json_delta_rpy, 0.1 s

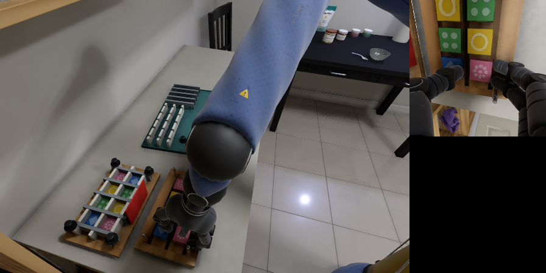R 438 -817 49, 6 -21 -98, -34 92 -22, 45, tips 0 -35 177, 15 33 178, -15 33 178. Base. Camera 598 -643 623, -58 -41 -70, -60 80 3

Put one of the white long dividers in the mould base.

{"arm": {"position": {"x": 0.5, "y": -1.0, "z": 0.1}, "rotation": {"roll": 0.0, "pitch": 0.0, "yaw": 0.5}}}
